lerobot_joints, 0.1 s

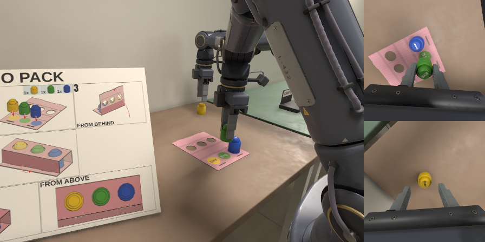R joints -2 63 -3 28 -17 89 -53, 676 -243 76, 0 0 -100, -80 60 1, 60. L joints -21 36 20 98 -30 64 109, 407 -6 81, 0 0 -100, -80 60 0, 33. Torso joints 430. Base. Camera 103 547 356, 60 -70 -38, -75 -66 4
{"right_j1.pos": -1.5, "right_j2.pos": 63.2, "right_j3.pos": -2.9, "right_j4.pos": 27.9, "right_j5.pos": -17.2, "right_j6.pos": 89.1, "right_j7.pos": -52.6, "right_grip.pos": 54, "left_j1.pos": -21.2, "left_j2.pos": 36.1, "left_j3.pos": 19.5, "left_j4.pos": 98.3, "left_j5.pos": -30.5, "left_j6.pos": 63.7, "left_j7.pos": 108.9, "left_grip.pos": 30, "t1.pos": 429.7, "forward.pos": 0.0, "left.pos": 0.0, "turn_left.pos": 0.0}

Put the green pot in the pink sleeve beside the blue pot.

{"right_j1.pos": -1.3, "right_j2.pos": 63.1, "right_j3.pos": -2.9, "right_j4.pos": 28.8, "right_j5.pos": -17.2, "right_j6.pos": 88.3, "right_j7.pos": -52.5, "right_grip.pos": 54, "left_j1.pos": -21.1, "left_j2.pos": 36.5, "left_j3.pos": 19.3, "left_j4.pos": 98.7, "left_j5.pos": -30.7, "left_j6.pos": 62.9, "left_j7.pos": 109.0, "left_grip.pos": 26, "t1.pos": 429.6, "forward.pos": 0.0, "left.pos": 0.1, "turn_left.pos": 0.0}
